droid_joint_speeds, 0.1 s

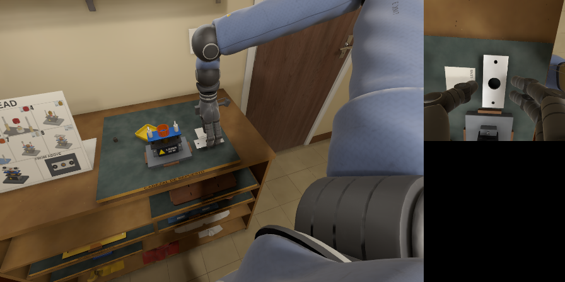R joints 129 56 -133 128 -70 10 -9, 587 -362 68, 0 0 -100, -96 27 0, 60, tips 0 -42 177, 15 41 178, -15 40 178. Torso joints 628. Base. Camera 122 -54 587, 58 -41 -70, -57 -82 0

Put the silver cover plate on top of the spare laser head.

[-0.03, -0.01, 0.00, -0.01, 0.02, -0.02, 0.00, 0.60, 0.000, 0.000, 0.000, 0.000, 0.000, 0.000, 0.000, 0.000, 0.000, -0.001, 0.000, 0.000, 0.00]
